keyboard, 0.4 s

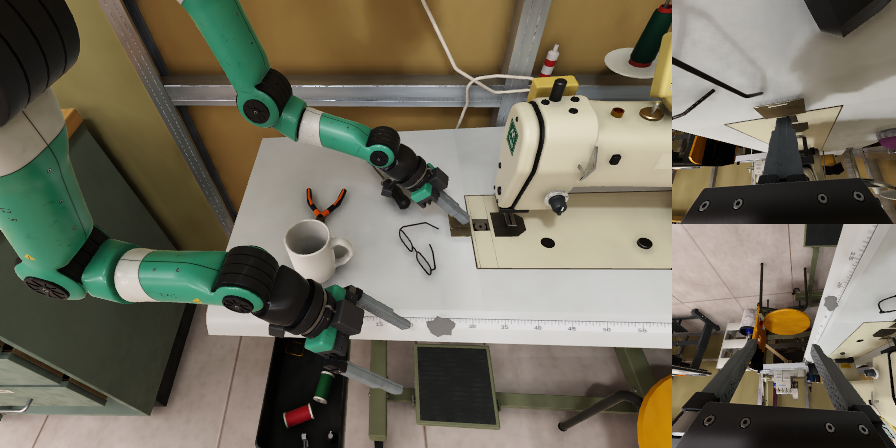R 20 539 209, 69 71 -12, 23 -6 97, 80. L 194 650 541, 67 72 -18, 26 0 97, 0. Base. Camera 675, -9 76 64, 99 12 0

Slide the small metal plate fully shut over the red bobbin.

L> d4 f10
